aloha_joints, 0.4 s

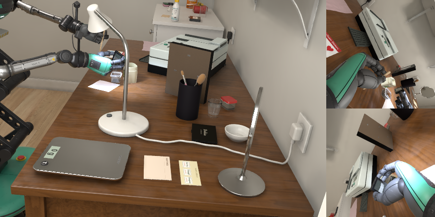R joints 11 12 -32 104 -8 -22 126, 549 40 106, 47 88 1, 84 -44 -34, 37, tips 14 20 124, 24 72 125, 6 72 125, -10 43 56, -22 42 51. L joints -33 50 11 126 5 0 138, 453 243 142, 54 -84 -3, -82 -53 23, 0, tips 15 -41 124, 24 -53 125, 7 -53 125, -11 -43 56, -22 -42 51. Torso joints 220. Base. Camera 737 -1382 529, 1 91 -41, 100 3 9
[-0.575, 0.875, 0.187, 2.206, 0.095, -0.005, 2.411, 0.00, 0.015, -0.041, 0.124, 0.024, -0.053, 0.125, 0.007, -0.053, 0.125, -0.011, -0.043, 0.056, -0.022, -0.042, 0.051, 0.201, 0.202, -0.562, 1.814, -0.144, -0.385, 2.201, 0.38, 0.014, 0.020, 0.124, 0.024, 0.072, 0.125, 0.006, 0.072, 0.125, -0.010, 0.043, 0.056, -0.022, 0.042, 0.051, 0.220, 0.000, 0.000, 0.000]

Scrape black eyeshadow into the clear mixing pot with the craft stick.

[-0.575, 0.874, 0.186, 2.206, 0.095, -0.005, 2.411, 0.00, 0.018, -0.059, 0.117, 0.021, -0.044, 0.121, 0.006, -0.044, 0.120, -0.011, -0.043, 0.056, -0.022, -0.042, 0.051, 0.130, 0.118, -0.485, 1.723, -0.160, -0.085, 2.239, 0.23, 0.016, 0.041, 0.119, 0.023, 0.062, 0.123, 0.005, 0.062, 0.121, -0.011, 0.042, 0.056, -0.022, 0.042, 0.050, 0.220, 0.000, 0.000, 0.000]
